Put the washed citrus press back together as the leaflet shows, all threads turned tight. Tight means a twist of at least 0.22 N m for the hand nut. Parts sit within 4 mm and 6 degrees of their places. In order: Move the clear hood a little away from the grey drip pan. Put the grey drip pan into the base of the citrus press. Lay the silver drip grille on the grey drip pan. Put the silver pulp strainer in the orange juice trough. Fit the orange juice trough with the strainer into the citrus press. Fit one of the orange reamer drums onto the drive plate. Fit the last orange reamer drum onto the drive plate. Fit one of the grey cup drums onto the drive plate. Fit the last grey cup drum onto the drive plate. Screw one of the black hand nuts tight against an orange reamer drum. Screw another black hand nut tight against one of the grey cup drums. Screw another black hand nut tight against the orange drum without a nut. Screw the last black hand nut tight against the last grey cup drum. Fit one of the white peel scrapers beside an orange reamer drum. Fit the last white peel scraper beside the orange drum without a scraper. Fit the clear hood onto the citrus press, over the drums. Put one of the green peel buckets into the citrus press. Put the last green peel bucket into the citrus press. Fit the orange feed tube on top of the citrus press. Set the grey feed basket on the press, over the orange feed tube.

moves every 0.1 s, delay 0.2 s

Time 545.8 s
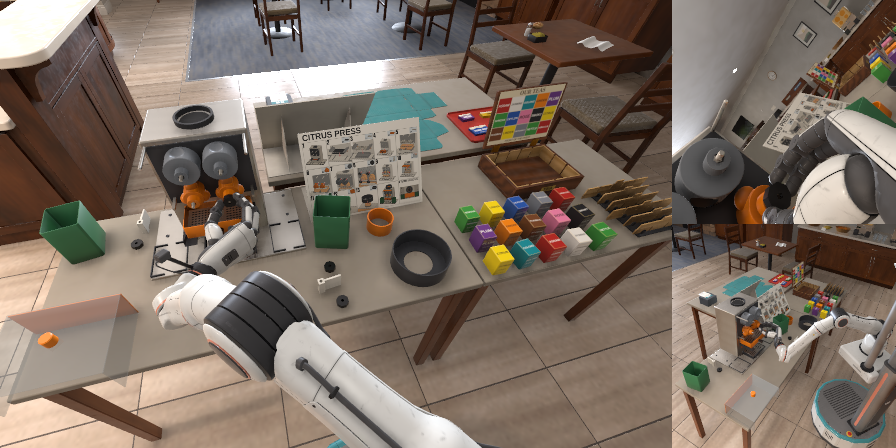C548 R430652404473498596596510527024t521542676i534589678m508587677r486561580l469559573e480587290

R501498499487499541500
R502498499492499522500t502530490m500488495
hold
hold
Rt502525492i498487496m500490496
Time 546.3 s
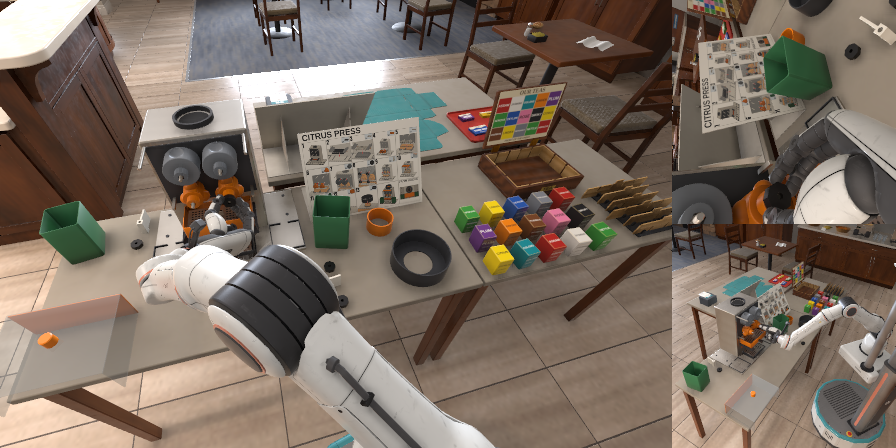C548 R429652404474499596574564521024t521542676i534589678m508587677r486561580l469559573e487572287

R501499499500499498500t501511497i499494498m500496498
Rt500499500i500501500m500501500
R501499499501500498500i500501500
R501499499502500494500t500499500i500502500m500502500
R501499499503500488500t500499500i500502500m500502500
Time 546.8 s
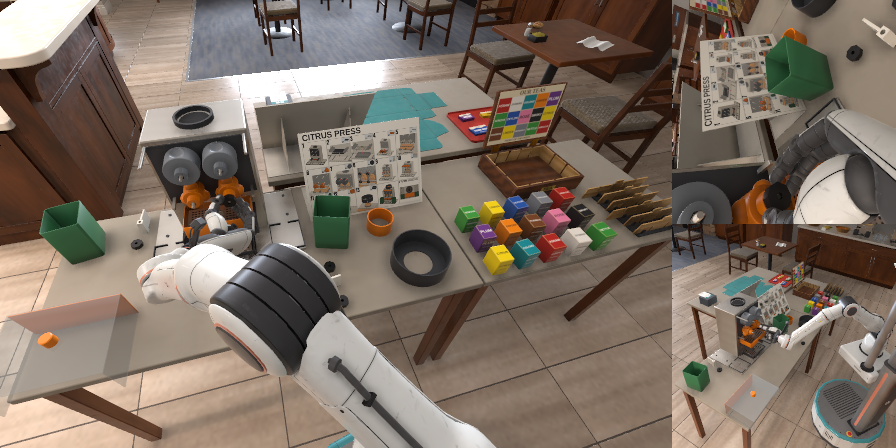C548 R429652404473500596575562521028t521540676i534591678m508588678r486561580l469559573e487572287

R501499499508500472500t500496500i500504500m500505500r500500501l500500501
R501499500513501455500t500495500i500505500m500508500r500500504l501498505
R501500500515501448500t500497500m501507500r500496508l500498504
R501499499516500448500m501503500r500498505l501497508
R501499499517500447500r500496506l500500505
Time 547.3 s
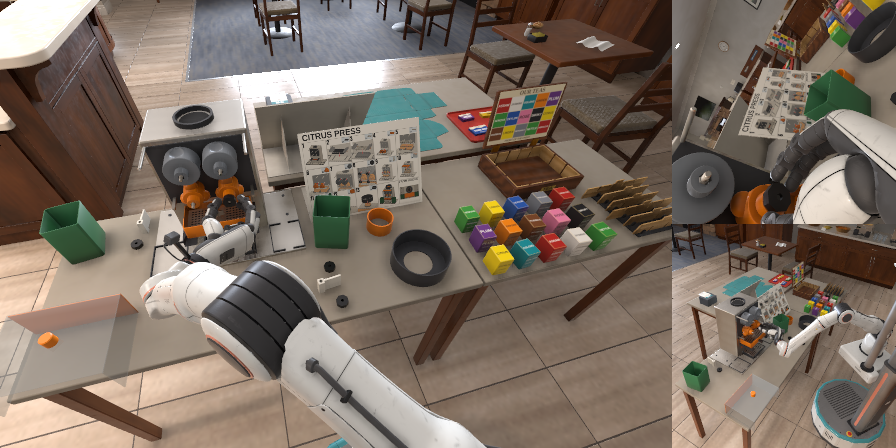C548 R430652404473502596596504527040t521535676i534596678m508596678r486560584l469557576e481586290

R501500500517500447500r500498505l500500504
R501500500517500447500l501500502
R501499500517500448500r500500503l501499503
R501499499517500447500r500501502l501500502
R501500499516499448500r500501502l501500502
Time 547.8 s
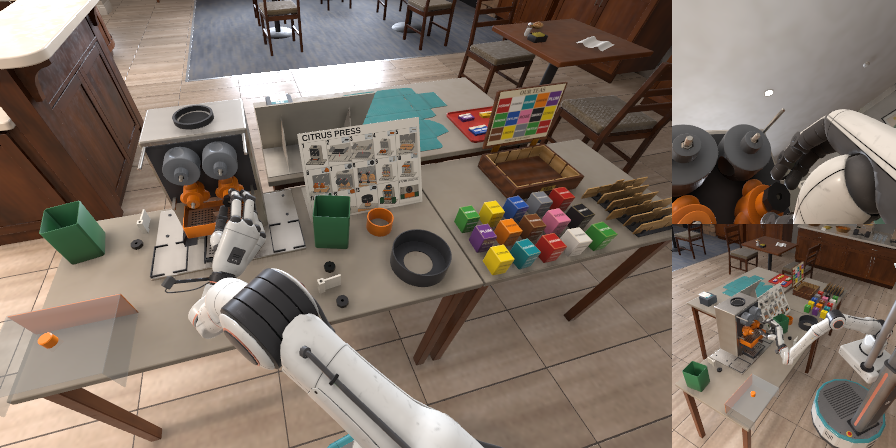C548 R430651404474502597551415515040t521536676i534597678m509597678r486556592l469556583e482598299

R501500500515499452500
R502499500514498455500l500499501
R502499499512498456500
R502498499511499457500
R501498499511499457500
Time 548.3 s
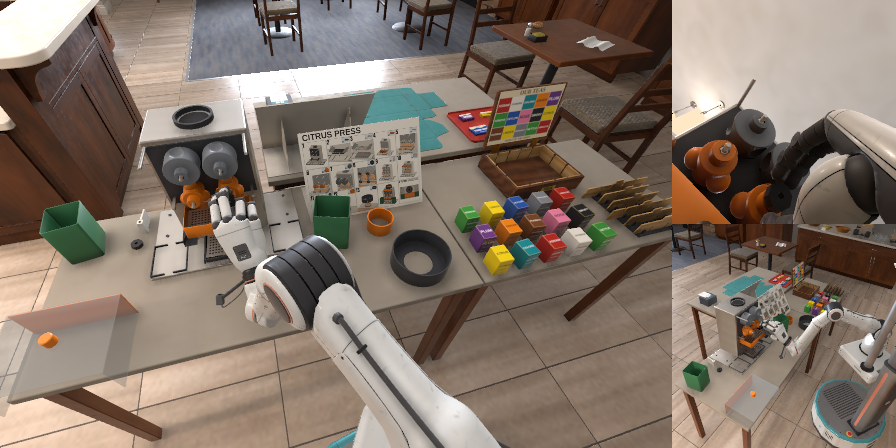C548 R429652404475499597463408490040t521536676i534597678m509597678r486557593l470555585e495589309

R502498499511498457500
R502498498510498457500
R502498498510499456500
R501498498509499457500
R501499499509499457500
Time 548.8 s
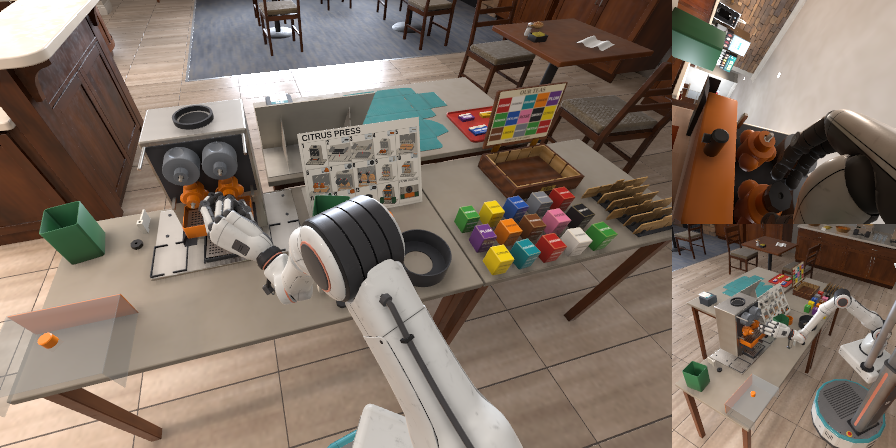C548 R429651404475497597409467475040t521536676i534597678m509597678r486557594l469555585e508570306

R502498499509500457500
R502498498508500458500
R501497498507500463500
R501498499505500471500
R501498499504500476500
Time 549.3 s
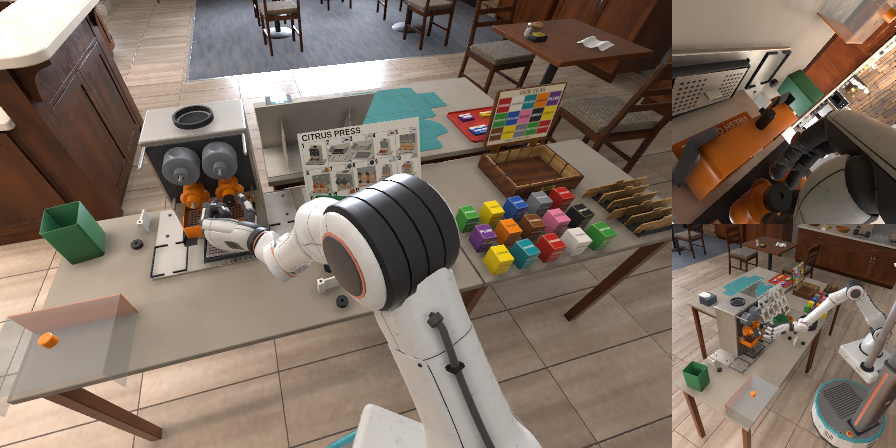C548 R429651404473498596413544477040t521536676i534597678m509597678r486557594l469555585e513555294

R501498499504501478500
R501499498504501479500
R499499498503500485500
hold
R501499499499501499500
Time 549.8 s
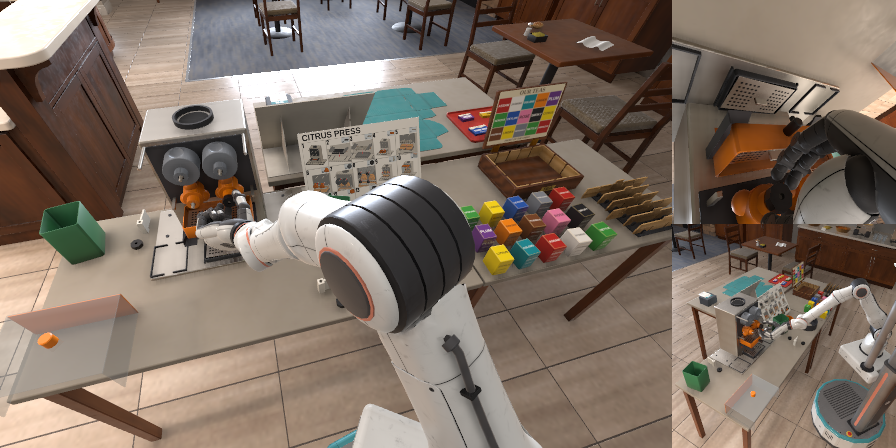C548 R429651404472499596439577483040t521536676i534597678m509597678r486557594l469555585e512552289

hold
hold
Rt500501500i500499500m500499500
Rt500505500i500495500m500495500
hold
Rt500504500i500495500m500495500
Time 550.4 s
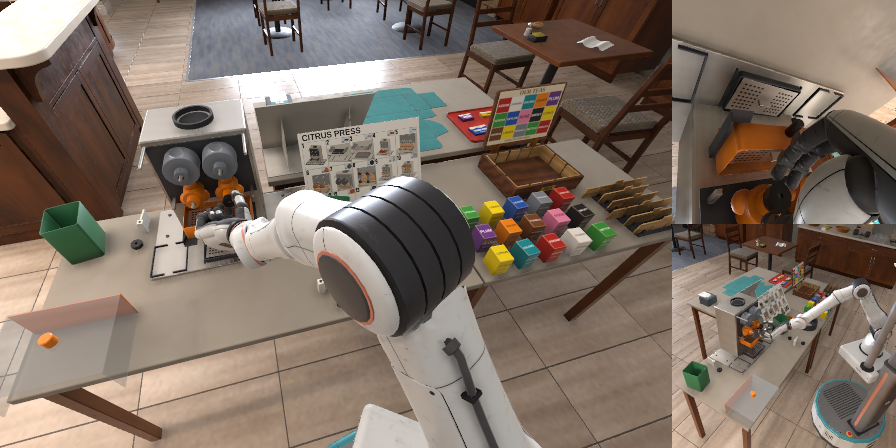C548 R429651404473500596439577483034t521538676i534594678m509594678r486557594l469555585e512552289

Rt500504500i500495500m500495500
Rt500499500i500495500m500495500
Rt500501500i500499500m500499500
Rt501514497i499494498m500495498r500500498l501501497
Rt503526492i498489496m499491495r500500496l501501496
Rt503531490i497486495m499487494r500500496
Rr500500496l501501496
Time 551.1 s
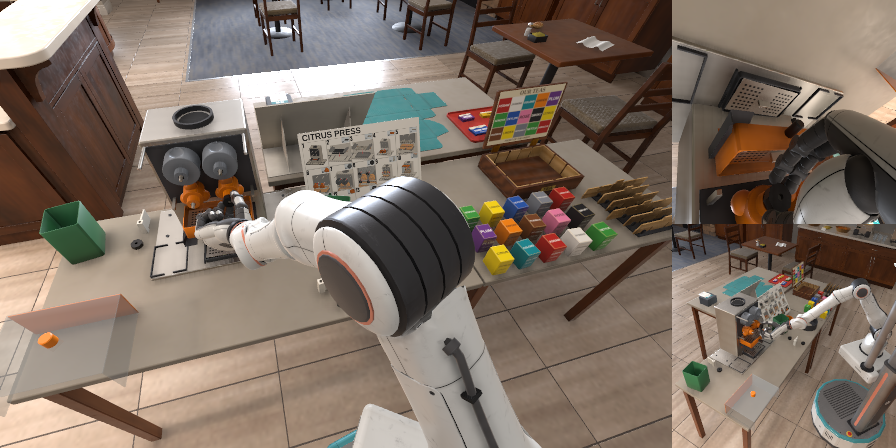C548 R429652404473500596439577483027t521541677i534590678m509589678r486557592l470556583e512552289

R501499499499500507500t503530490i497484495m500486495r500500496
R501499499496500516500r500500496l501501497
R501499499495500521500r500501496l500501497
R501499499495499522500t504530490i498484495m499486494r500501496l500501497
R501499499494499524500
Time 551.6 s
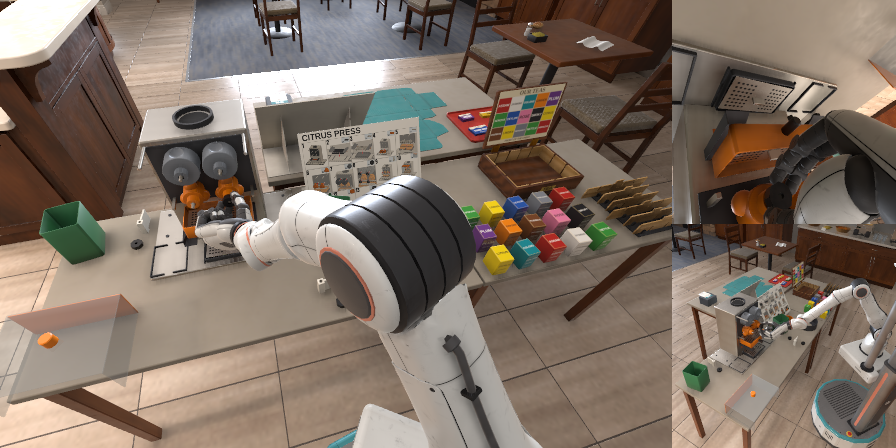C548 R429651404474500596428566480025t520543676i533589678m509589678r486557586l470557578e513553291

R501499499492499531500r499501496l500501497
R501499499491499538500
R501499499490500541500
R501499499490500541500t505530490r500502499l500501498
R501499499491500542500
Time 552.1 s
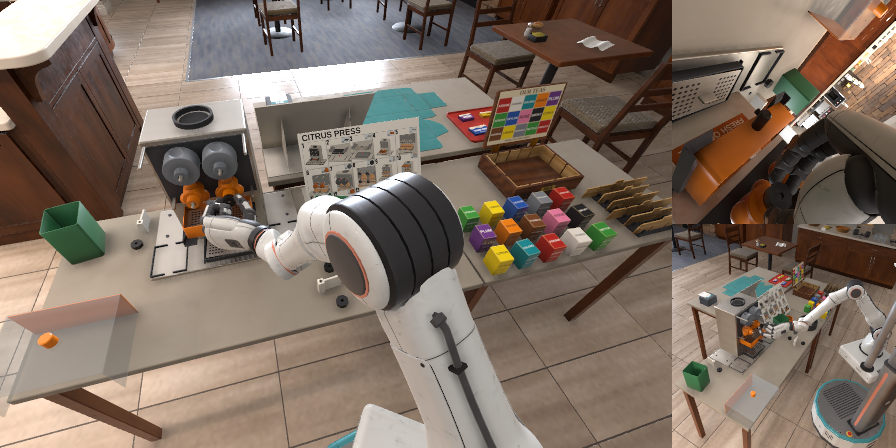C548 R429652404473501596404512473025t520543676i534589678m509589677r486558581l469559574e512560300

R501499499491500543500
R501499499491500543500r499502499
R501499499491501543500
R500499499491501544500
R500499499491502544500
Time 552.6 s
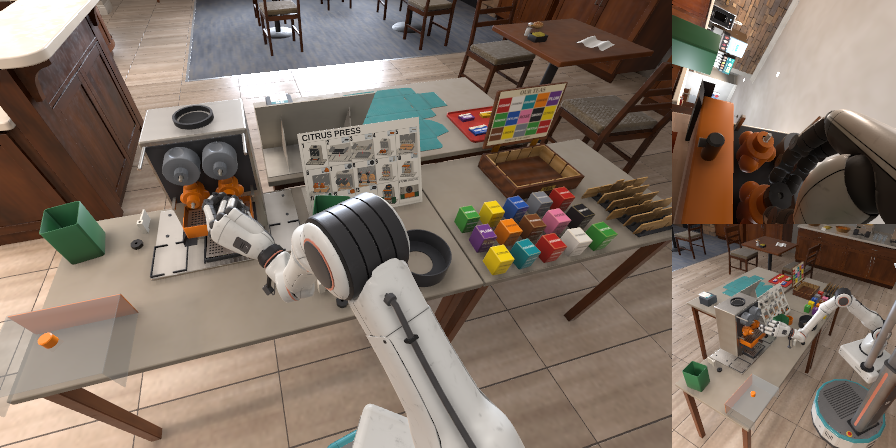C548 R430651404472502596427435480025t522543676i534590678m509588677r486561580l469560572e503579309

R500499498490502543500
R501499498490502544500
R501499499489502547500
R501499499488502549500
R501499499487502552500
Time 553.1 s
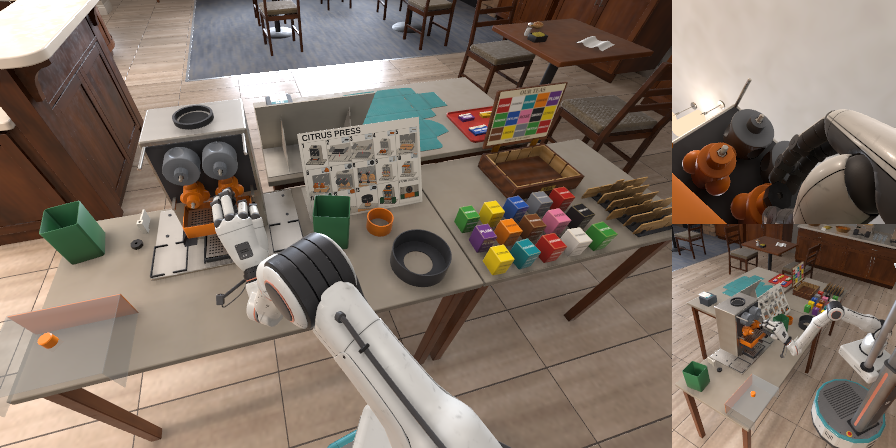C548 R430652404471501596499400501025t522543676i534590678m508588677r485561579l469560572e488596305

R501499499486502552500
R501499498485502552500
R501499498485501552500
R501499499485501551500
R502499499484500551500
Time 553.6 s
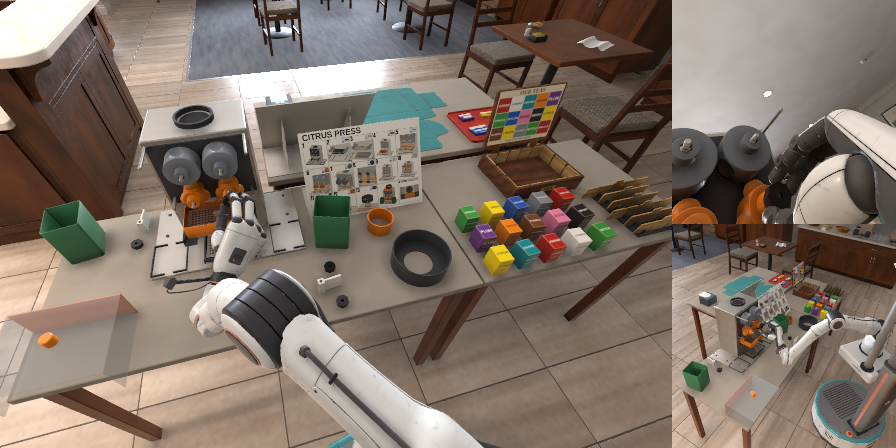C548 R430652404472499596581446523025t522543676i534589678m508588677r485561579l469560572e479596295

R502499499484500552500
R502499499484500552500
R502499499483499552500
R502499499483498551500
R501499499486499543500
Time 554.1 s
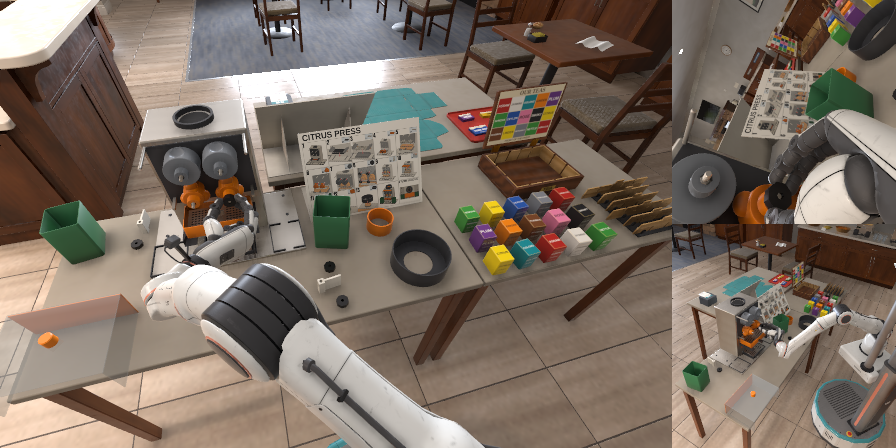C548 R429651405474497596587543525024t517543676i534588678m509589677r485561579l469560572e485576288

R501499499489499533500t513531490
R501499499491498525500t516530490m499484494
R502499498493498520500
R501499498495498512500t520530490
R500500498497499505500
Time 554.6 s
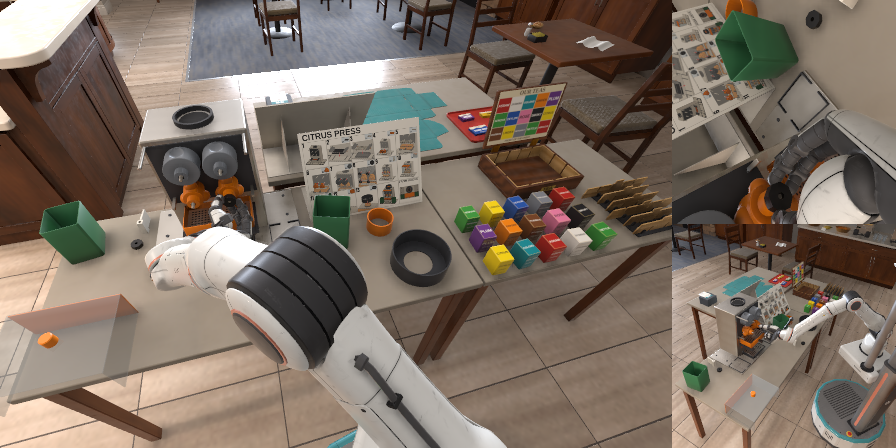C548 R429651405474499597538592511023t514544675i535586677m508589678r485561579l469560572e495562286

hold
hold
R500501498499499502500t509518495i497492497m500490496
Rt501503500i499499500m500498500
Rt500499500i500501500m500501500
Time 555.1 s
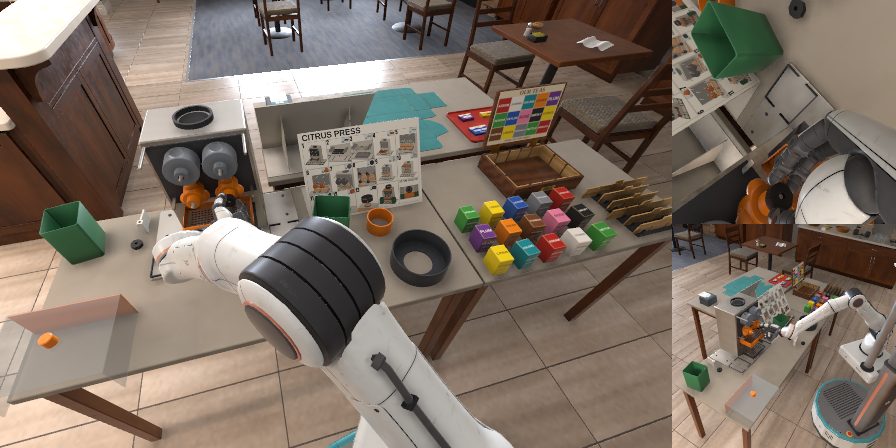C548 R429651404474500596535593509023t516544676i535587677m508589678r485561579l469560572e497561286

R499500499500500501500t500499500i500502500m500502500
R500499499t500500499i500501499
R501499496t500499499i500501499m500503500
R504499486t502495500i499506500m500506500r500498503l501498503
R507498477t504495501i499508501m500505500r500499505l500499505
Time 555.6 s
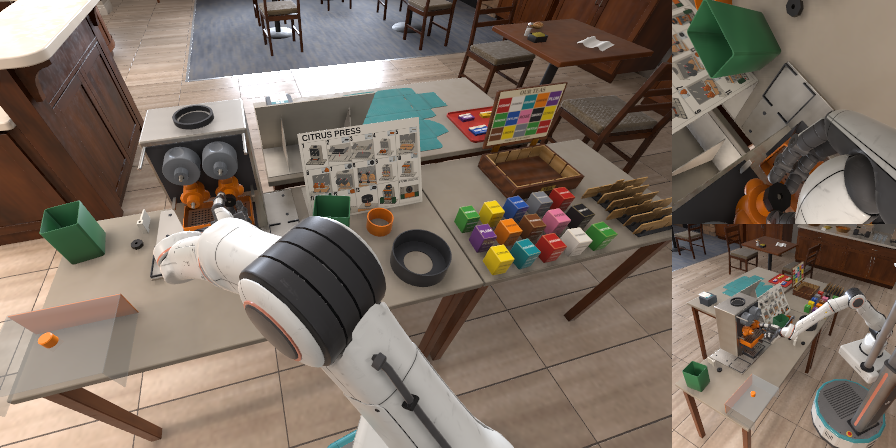C548 R429652404473500596533594509029t516540676i536590677m508591678r485561579l469560572e497561286

R508498475t505496501i498506501r500497510l501498505
R507499480t503499501l501498508
R504500488i499500500r500500505
Rt501501500i500499500r500500503l500500504
Rm501500500r500500503l500500502
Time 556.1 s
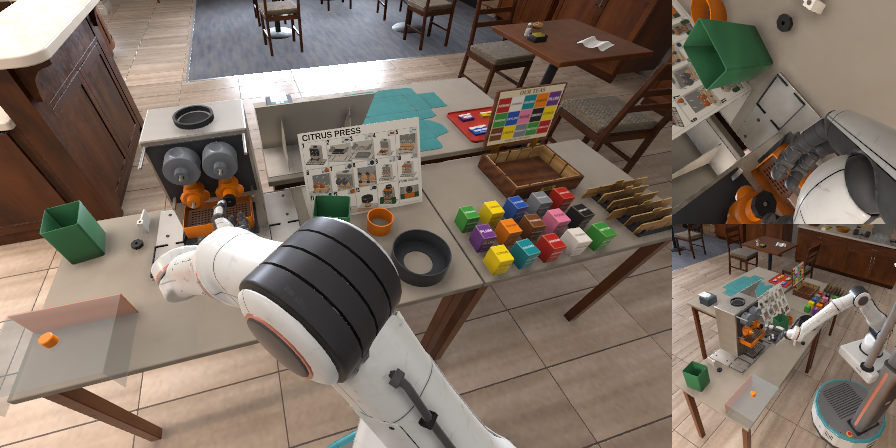C548 R432652394473500596533594509040t520536677i534597678m508597678r485558589l469557580e499556281

hold
Rr500499502l501499501
Rl501499501
R506500498499498496500t500494500i500505500m500505500r500499501l501499501
R514503495498494489500t500489500i500511500m500511500
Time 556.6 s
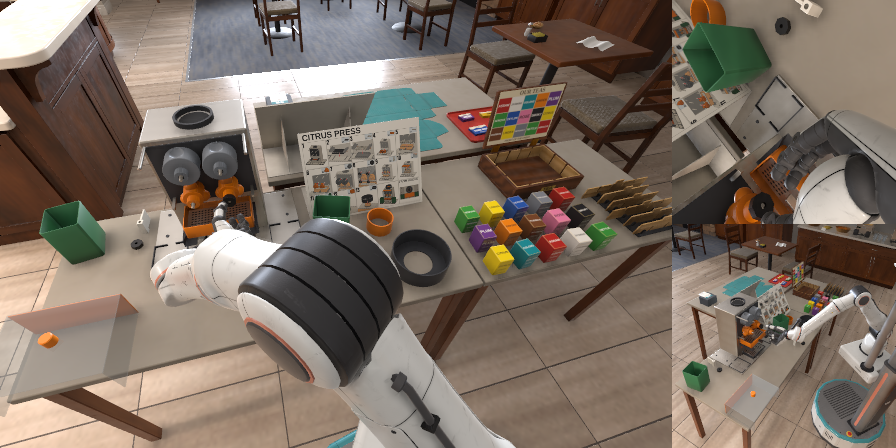C548 R432652393473500596533594509039t521537677i534596678m509597678r486557593l469556584e499556281

R523506492496491482500t500489500i500511500m500511500
R528509490495489477500
R532511488494486474500
R536512487493484472500
R539512486492483470500
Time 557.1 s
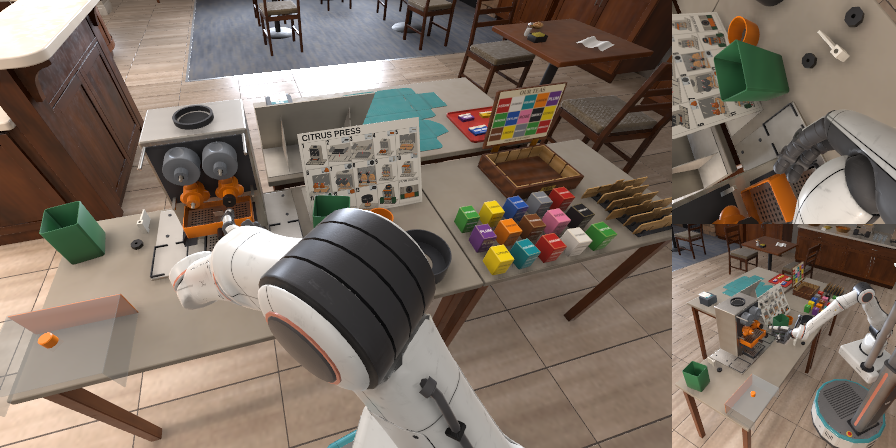C548 R445658388457523587566574513062t521525677i534608678m509608678r486557594l470555584e506550279

R540513486491483470500
R540515485490482470500
R540516485489481470500
R540516485489480471500
R540516486488479472500
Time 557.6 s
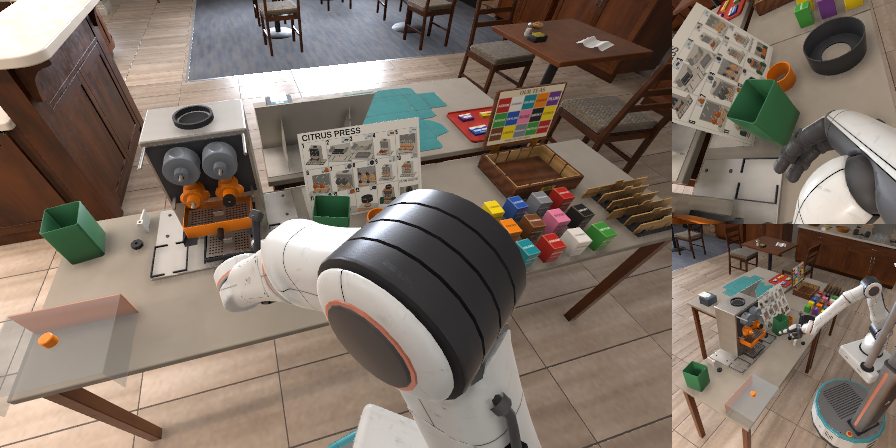C548 R464667379453559565588537530062t521525677i534608678m509608678r486557594l470555584e516544276

R541516486487479473500
R540517485487478474500
R539518485486478474500
R539518485486478475500
R535516486486479478500
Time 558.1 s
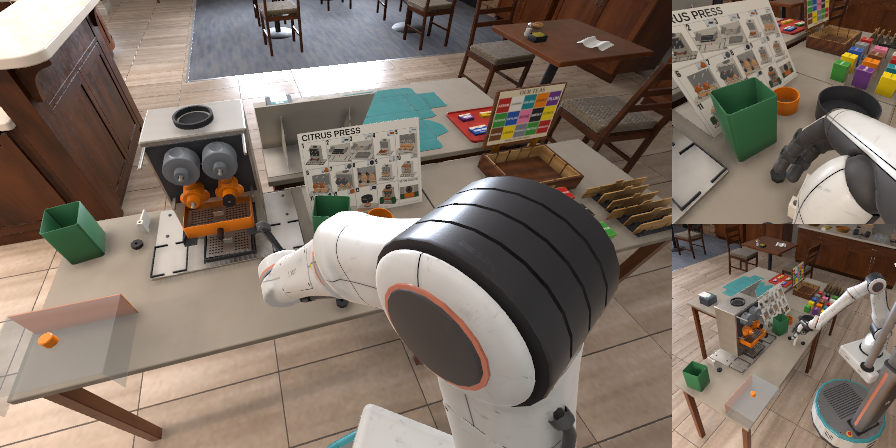C548 R487678370471591530579505561062t521525677i534608678m509608678r486557594l470555584e524540275

R531515487487481481500
R526512490489484485500
R521510491491488488500
R514506494494492492500
R506502497
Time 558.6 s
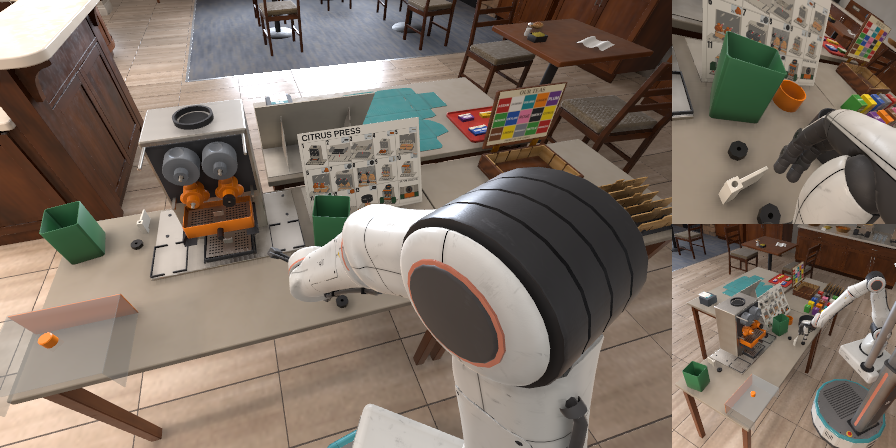C548 R504687362497600502555500584062t521525677i534608678m509608678r486557594l470555584e527540277

hold
R501499499
hold
R501506499500499500500t500507500i500495500m500495500
R501518498
R501525497500499499500t500507500i500495500m500495500
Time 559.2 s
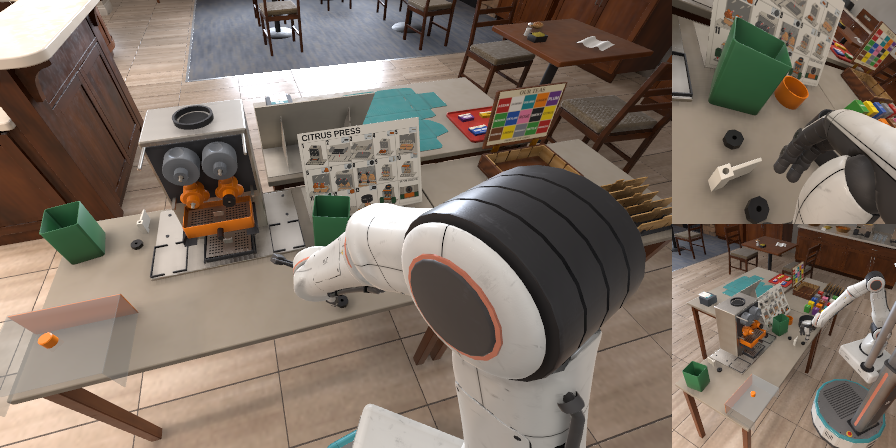C548 R505687361500600500552500585062t521525677i534608678m509608678r486557594l470555584e527541278

R500524498t500504500i500495500m500495500
R500520499500500500500t500504500i500495500m500495500
R501517499i500495500m500495500
R501512499t500504500i500495500m500495500
R501505499t500504500i500495500m500495500
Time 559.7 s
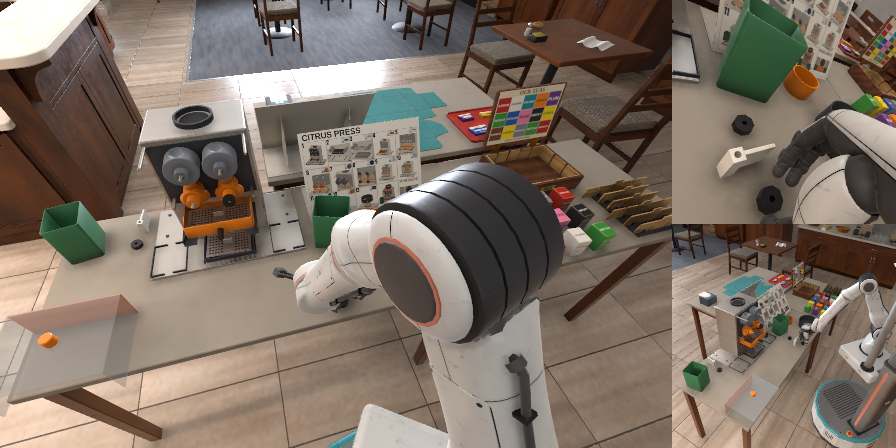C548 R506700361501600499551500586044t521534677i534599678m509600678r486557594l470555584e521547287

Rt500504500i500495500m500495500
Rt500504500i500494500m500495500
Rt500504500i500494500m500495500
R500499500t500505500i500494500m500494500
Rt500500499i500499500m500494500
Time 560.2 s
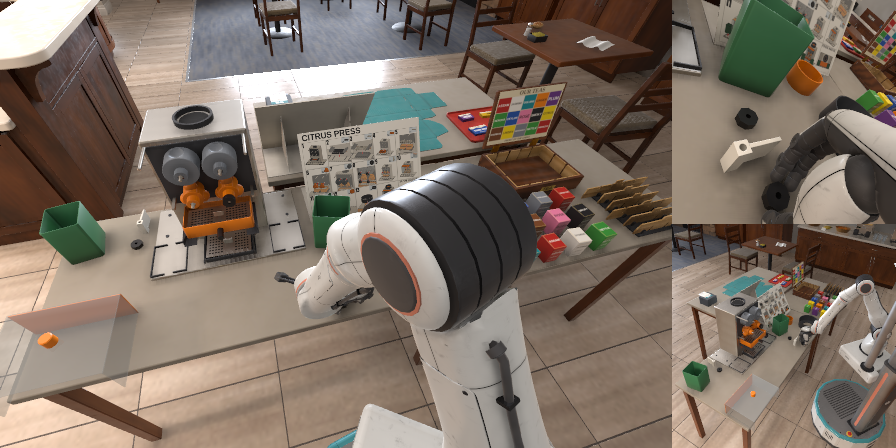C548 R506702360501600499551500586031t521539677i534592678m509592678r486557594l470555584e521547287

Rm500494500
Rt501507499i499495499m500498499
Rt502520496i498489497m499494497r500501497l500501497
Rt502522495m499494496r500500496l501501496
Rt502523494i498488496m499492496r500500496
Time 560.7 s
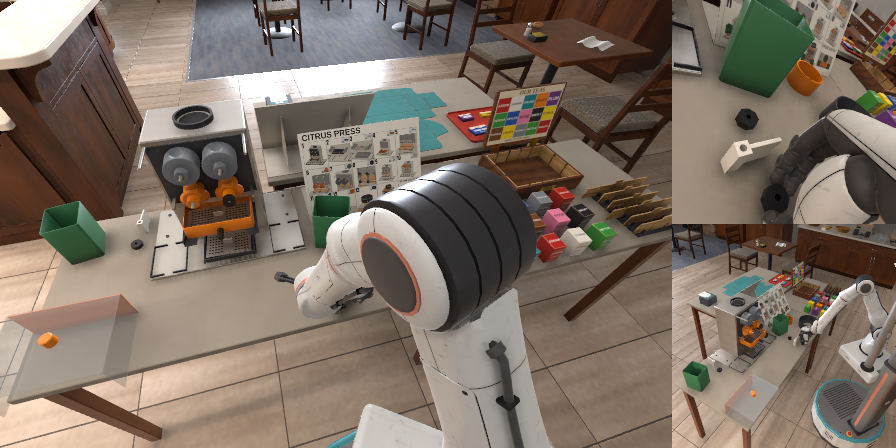C548 R506702361501600499551500586027t521539677i534589679m509586678r486557594l470555584e521547288

Rt503523493i498486496m500491496r500500496l501501496
Rt503524493r500500496
Rr500501496l501501497
Rr500501496l500501497
hold
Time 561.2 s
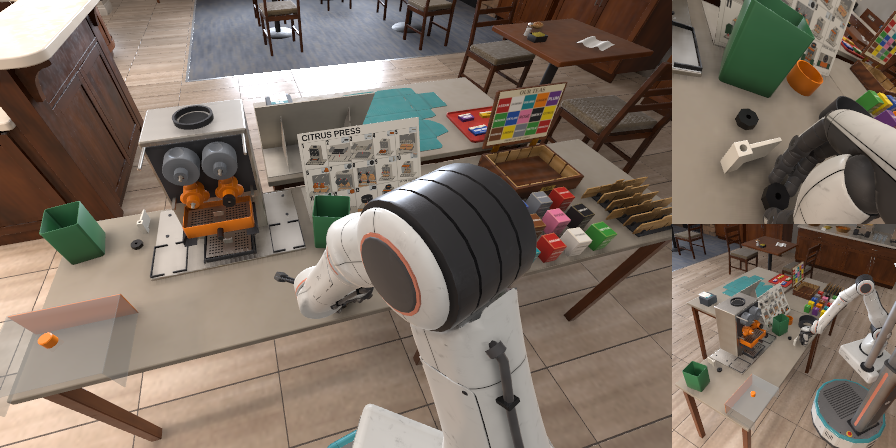C548 R506702361501600499551500586025t521542677i534589679m509586677r486557587l470557578e521547288

Rr500501496l500501497
R500500499
Rr500501497l500501497
hold
Rr499502498
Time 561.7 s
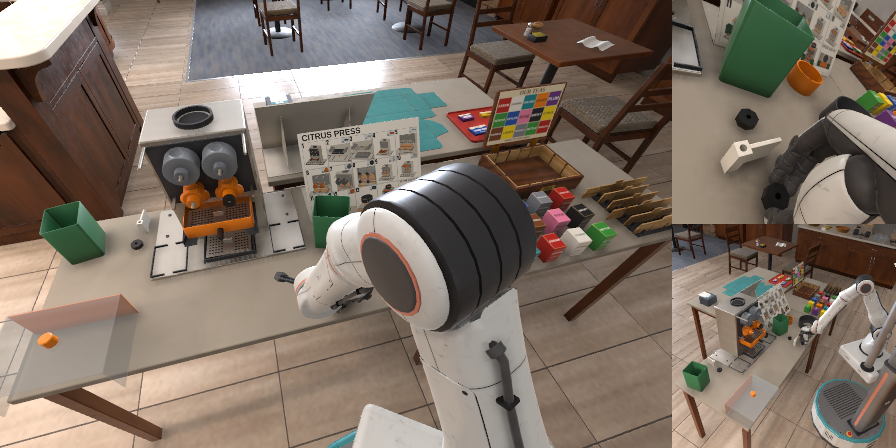C548 R505702361501600499551500586025t521542677i534589679m509586677r486558582l469559574e520547288

R501497500
R500486500
R497473500501498498500
R489467501502493494500t504525492i497485495r500501499
R480466503503488489500t504528491i497483494m499489495
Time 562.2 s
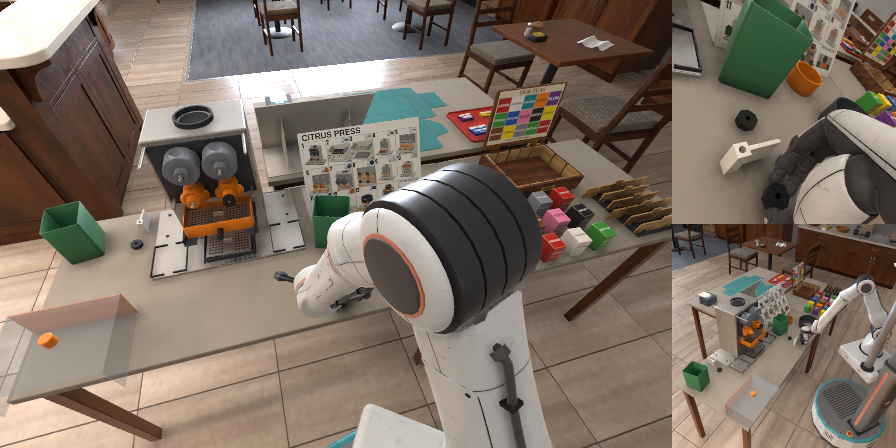C548 R505698361501600500551500586025t521542677i534589679m509586677r485560580l469559572e522545284

R469465505505482483500t504531490i497481494m499488495
R460464507507477478500
R455465507509474475500
R454466507509473475500i496481493
R454466507509472475500
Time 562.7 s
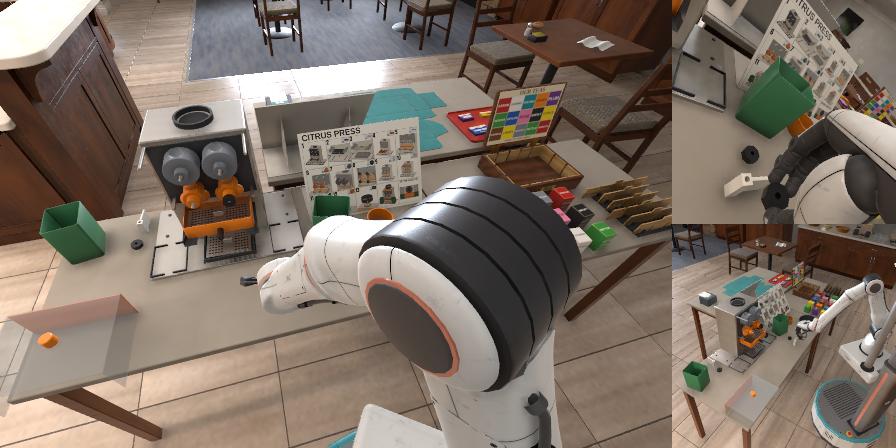C548 R491679365528595514518480596023t520543676i535589679m508585677r486561579l469559572e517543275

R455468507510472475500
R455470506510472475500
R457471506509472475500
R458472507509472475500
R458474507510472475500t506531490m500490496
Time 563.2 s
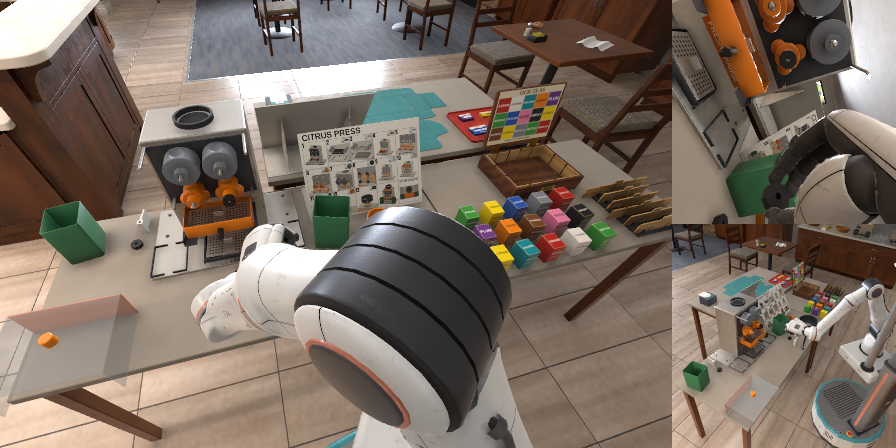C548 R468660370552569550457471585023t520542676i535589678m508584677r486561579l469559572e510545271

R459476508510472476500
R460477508509472476500
R461477508509471476500
R462478508509471476500
R462479509509471476500
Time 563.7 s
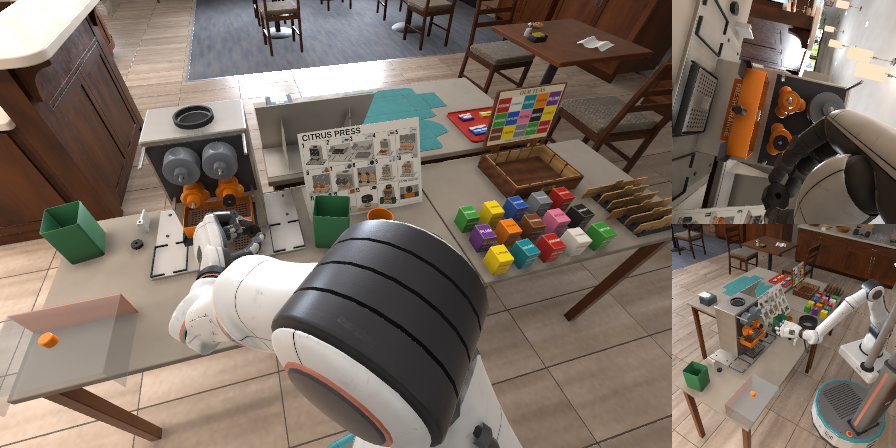C548 R445645377542533585412492547023t520543676i535589678m509584677r486561579l469559572e509545271

R463480510509472476500
R465481510508472476500
R466482510508472477500
R470485511507475479500
R476489511506479482500
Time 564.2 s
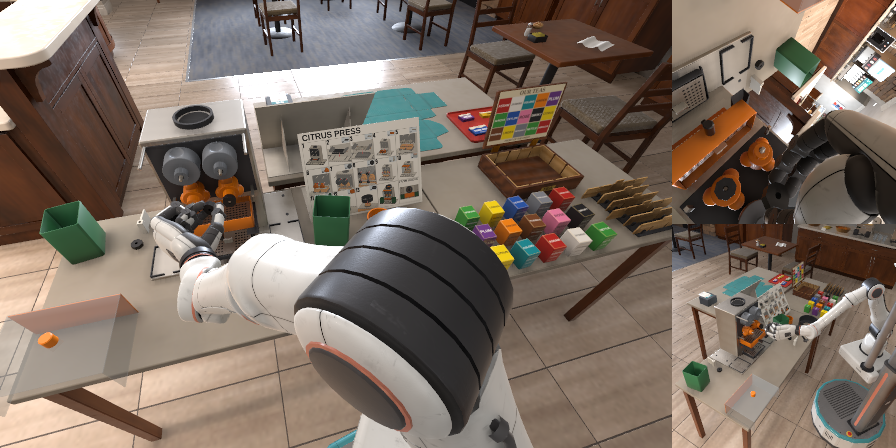C548 R422633383502506600406533500023t520543676i535589678m509584677r486561579l469559572e513544273

R482491514504484487500
R488494516502490491500
R494497511501495495500
hold
Rt506528491m500492497
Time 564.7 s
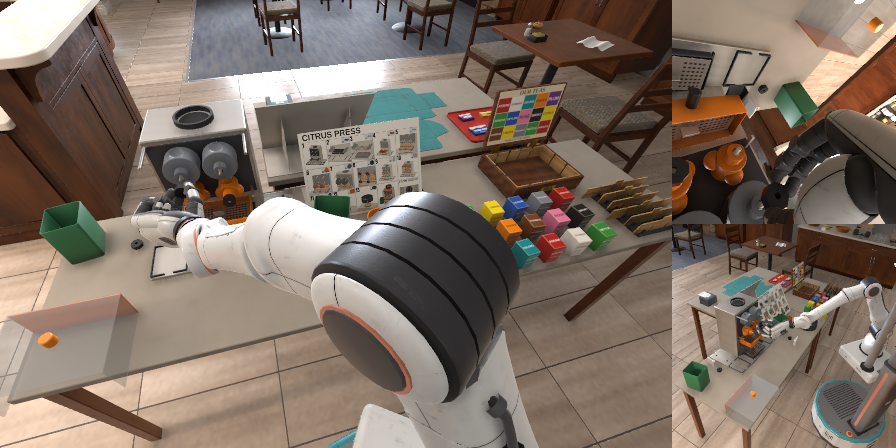C548 R409628390475500597421557479023t521542677i535589678m509585677r486561579l469559572e513545277

Rt505522494i496484495m500495498r500501499
R501499501
R498499506
R496499510500499501500
R497499509
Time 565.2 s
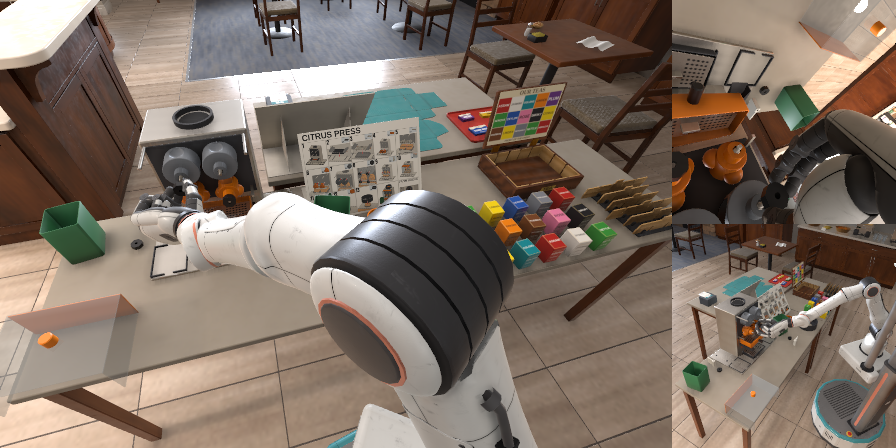C548 R409628390474500596421558478024t522542677i533590679m509585677r486561579l469559572e513546278

R499498507t503524493m500494498
R499499505t503522494m500495498
R499499505
R500499503
hold
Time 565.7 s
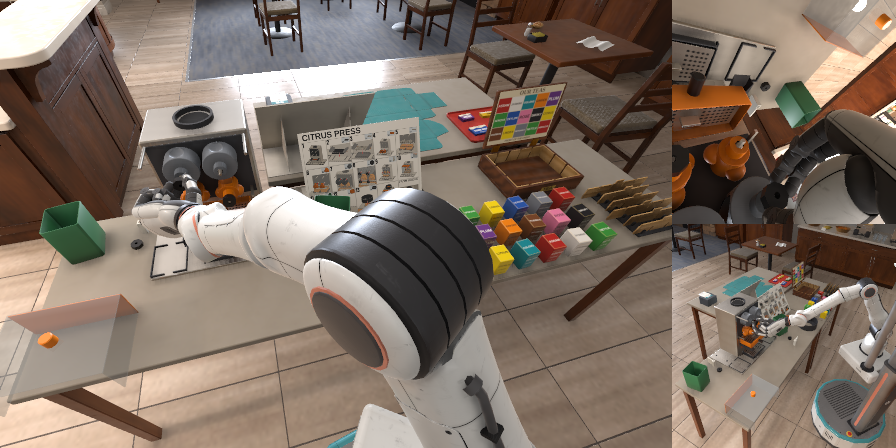C548 R407628395473500596421557478024t522542677i533590679m509585677r486561579l469559572e511548280

hold
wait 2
R500499502
R500499504500501502500
R500499504498501510500
R501499501495500519500t503524493m500494498
